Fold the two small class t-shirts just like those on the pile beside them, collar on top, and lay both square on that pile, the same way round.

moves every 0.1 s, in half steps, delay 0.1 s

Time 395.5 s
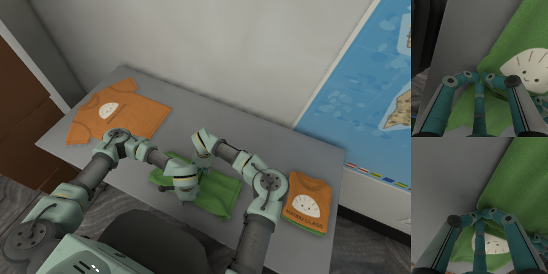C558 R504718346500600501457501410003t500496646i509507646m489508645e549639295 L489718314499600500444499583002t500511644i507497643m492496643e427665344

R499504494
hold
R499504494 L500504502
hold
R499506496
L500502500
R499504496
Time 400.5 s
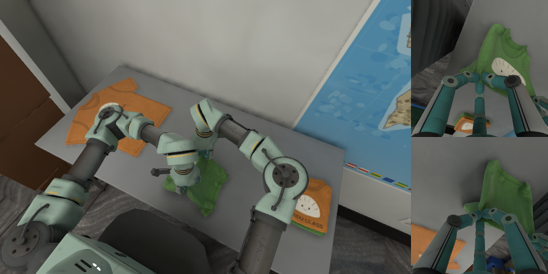C558 R504680346500600500457500410003t500496646i509507646m489508645e549614292 L489681314500600500443500582002t500511644i507497643m492496643e431639348

R500452498 L501454496
R501452496 L500454498
R499452496 L499454496
R498452498 L498452498
R498452498 L501452496
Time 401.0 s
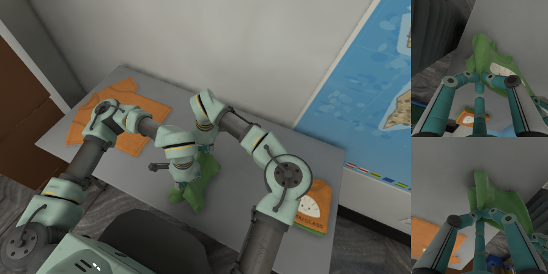C558 R504671346500600500457500410003t500496646i509507646m489508645e548607290 L489671314500600500443500582002t500511644i507497643m492496643e431632348

R500452498 L500452498
R501452496 L500452498
R500452498 L498454498
R498452498 L499452496
R498454498 L499456496
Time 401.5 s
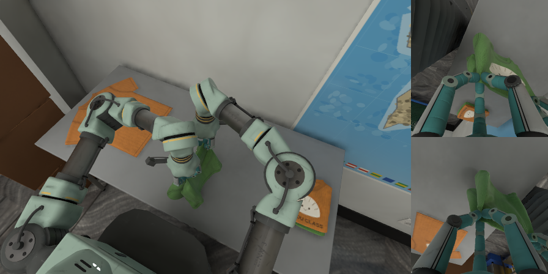C558 R504661346500600500457500410003t500496646i509507646m489508645e546602289 L489662314500600500443500582002t500511644i507497643m492496643e432624347

R498468498 L500466498
L500482498
hold
hold
hold
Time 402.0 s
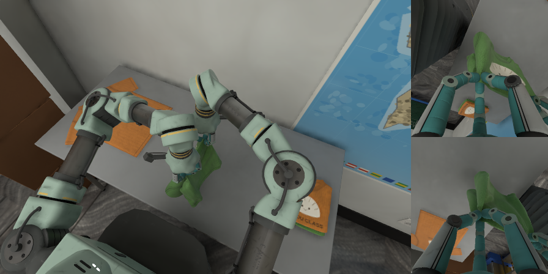C558 R504655346500600500457500410003t500496646i509507646m489508645e544598288 L489656314500600500443500582002t500511644i507497643m492496643e432619347

hold
hold
hold
hold
hold
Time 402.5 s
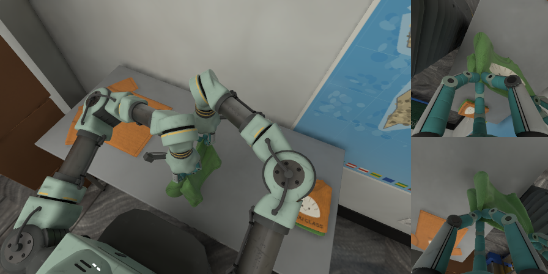C558 R504655346500600500457500410003t500496646i509507646m489508645e544598288 L489656314500600500443500582002t500511644i507497643m492496643e432619347

hold
hold
hold
hold
hold
